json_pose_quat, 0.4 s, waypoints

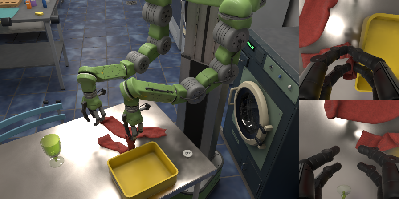R 531 -221 112, 0 0 -100, -6 100 0, 31, tips 18 -24 146, 18 24 146, -18 24 146, -18 -24 146. L 491 2 125, 0 0 -100, 27 96 0, 0, tips 19 2 147, 18 -7 148, -18 -1 146, -18 14 146. Base. Camera 1125 638 1016, -60 -51 -61, -65 76 0
{"right": {"position": [0.531, -0.221, 0.112], "rotation": [0.000, 0.032, -0.999, -0.001], "gripper": 0.031, "thumb": [0.018, -0.024, 0.146], "index": [0.018, 0.024, 0.146], "middle": [-0.018, 0.024, 0.146], "ring": [-0.018, -0.024, 0.146]}, "left": {"position": [0.491, 0.002, 0.125], "rotation": [0.000, -0.135, -0.991, -0.001], "gripper": 0.000, "thumb": [0.019, 0.002, 0.147], "index": [0.018, -0.007, 0.148], "middle": [-0.018, -0.001, 0.146], "ring": [-0.018, 0.014, 0.146]}, "base": [0.000, 0.000, 0.000]}

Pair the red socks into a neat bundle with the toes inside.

{"right": {"position": [0.529, -0.168, 0.059], "rotation": [0.000, -0.131, -0.991, -0.002], "gripper": 0.028, "thumb": [0.018, -0.023, 0.147], "index": [0.018, 0.023, 0.147], "middle": [-0.018, 0.023, 0.147], "ring": [-0.018, -0.023, 0.147]}, "left": {"position": [0.492, 0.002, 0.125], "thumb": [0.019, -0.028, 0.126], "index": [0.018, 0.036, 0.115], "middle": [-0.018, 0.037, 0.116], "ring": [-0.018, -0.025, 0.120]}}
